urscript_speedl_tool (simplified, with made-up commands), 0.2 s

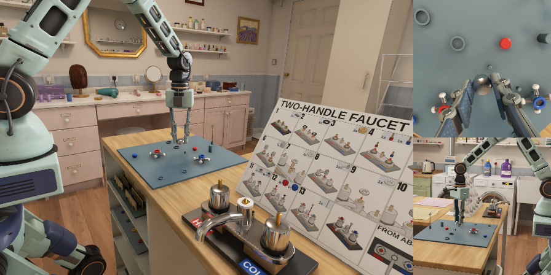R -91 285 859, 1 100 0, 100 -1 -3, 29. Base. Camera 362, 1 31 95, 100 -3 0

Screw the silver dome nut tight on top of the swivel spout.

speedl(in_tool([-0.191, 0.083, -0.055, 0.02, -0.02, 0.47]), a=5)
rq_move(220)
set_base([0.000, 0.000, 0.00])
